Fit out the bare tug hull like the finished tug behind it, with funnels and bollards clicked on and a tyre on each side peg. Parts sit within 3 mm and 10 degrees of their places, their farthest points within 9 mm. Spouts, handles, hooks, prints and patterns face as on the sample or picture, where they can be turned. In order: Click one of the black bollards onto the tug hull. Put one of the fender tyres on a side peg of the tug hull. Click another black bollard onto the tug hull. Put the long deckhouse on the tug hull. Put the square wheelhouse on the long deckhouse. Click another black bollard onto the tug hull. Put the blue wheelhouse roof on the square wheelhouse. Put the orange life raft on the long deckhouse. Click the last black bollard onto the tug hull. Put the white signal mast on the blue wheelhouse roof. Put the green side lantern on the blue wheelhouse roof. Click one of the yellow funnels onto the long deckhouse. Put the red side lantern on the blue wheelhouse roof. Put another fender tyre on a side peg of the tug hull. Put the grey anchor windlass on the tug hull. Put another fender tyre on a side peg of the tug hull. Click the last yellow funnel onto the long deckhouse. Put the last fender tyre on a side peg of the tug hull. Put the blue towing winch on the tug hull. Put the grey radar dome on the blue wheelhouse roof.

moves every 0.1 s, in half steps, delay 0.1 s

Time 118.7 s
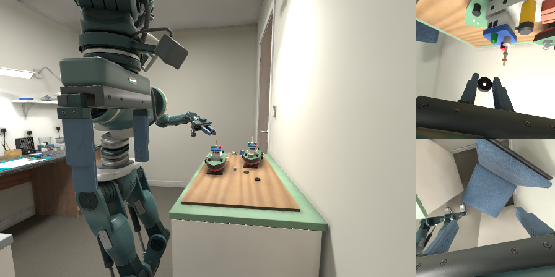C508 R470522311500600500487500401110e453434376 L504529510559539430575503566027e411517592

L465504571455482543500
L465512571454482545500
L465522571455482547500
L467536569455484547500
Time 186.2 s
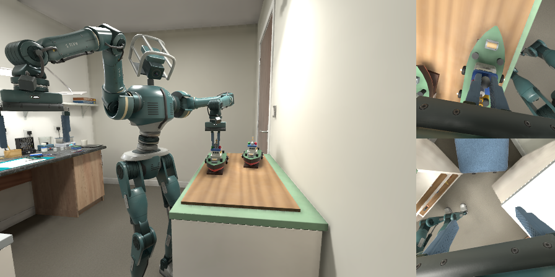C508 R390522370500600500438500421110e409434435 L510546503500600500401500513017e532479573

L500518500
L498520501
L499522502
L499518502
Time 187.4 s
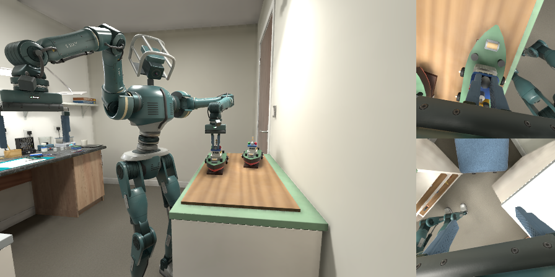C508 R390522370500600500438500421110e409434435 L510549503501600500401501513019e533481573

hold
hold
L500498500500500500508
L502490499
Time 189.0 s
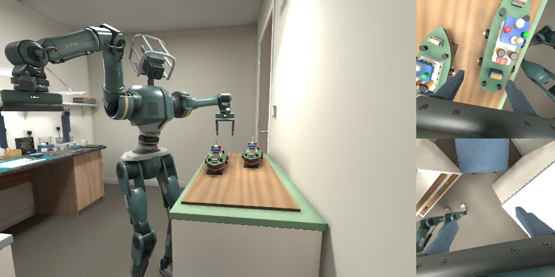C508 R390522370500600500438500421110e409434435 L527533535500600499401500514080e524479611

L550484594
L552484594
L551484592
L548486587
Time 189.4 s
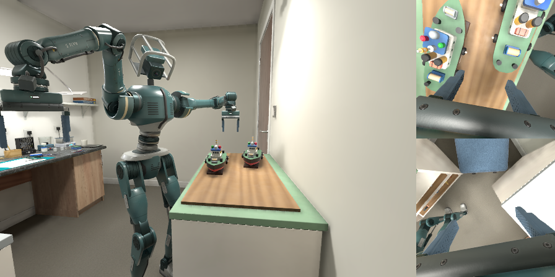C508 R390522370500600500438500421110e409434435 L536530553500600500401500514080e517482623

L544486579
L537488571
L533490562
L528492552
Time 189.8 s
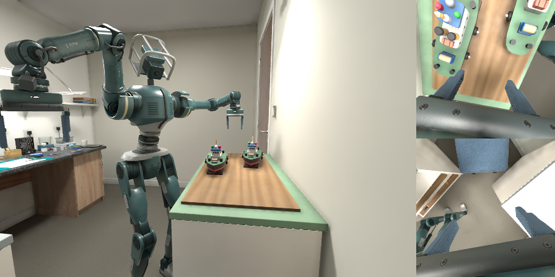C508 R390522370500600500438500421110e409434435 L546527571500600499401500514080e507486634

L523492541
L519494532
L512496524
L506498513
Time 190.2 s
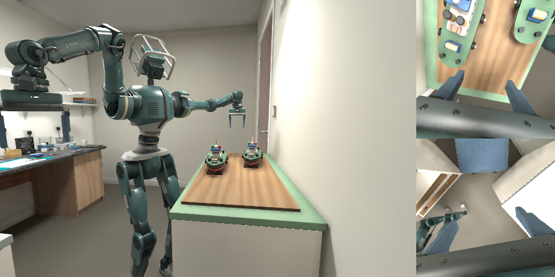C508 R390522370500600500438500421110e409434435 L550526578500600500401500514080e505487636

hold
hold
hold
hold
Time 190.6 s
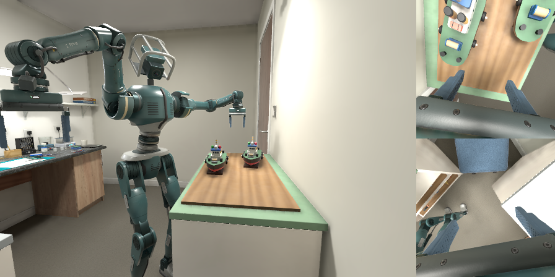C508 R390522370500600500438500421110e409434435 L550526579500600500401500514080e504487636

hold
hold
hold
hold
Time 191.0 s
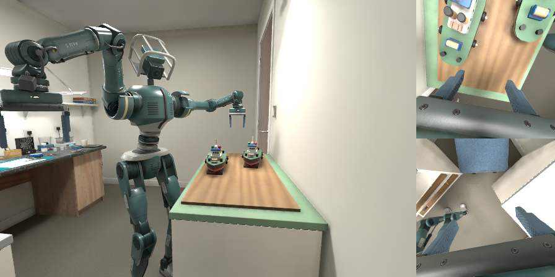C508 R390522370500600500438500421110e409434435 L550526579500600500401500514080e504487636

done
